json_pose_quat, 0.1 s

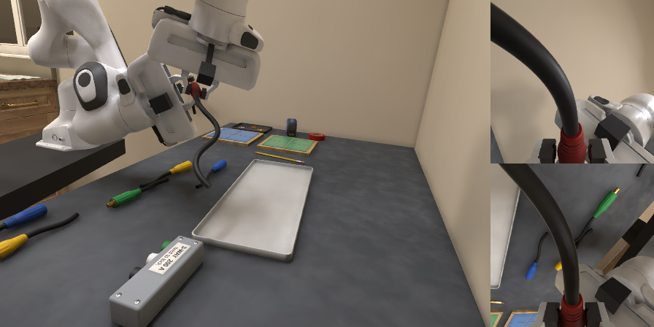R 656 -101 233, -33 16 -93, -91 -33 26, 21. L 622 -25 227, 91 6 42, -41 -14 90, 27. Camera 848 -712 307, -14 94 -32, 99 16 5
{"right": {"position": [0.656, -0.101, 0.233], "rotation": [0.032, 0.795, -0.578, -0.182], "gripper": 0.021}, "left": {"position": [0.622, -0.025, 0.227], "rotation": [0.539, 0.392, 0.372, 0.646], "gripper": 0.027}}

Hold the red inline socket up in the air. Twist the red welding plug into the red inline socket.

{"right": {"position": [0.657, -0.103, 0.233], "rotation": [0.033, 0.795, -0.578, -0.183], "gripper": 0.000}, "left": {"position": [0.622, -0.024, 0.226], "rotation": [0.541, 0.389, 0.368, 0.648], "gripper": 0.046}}
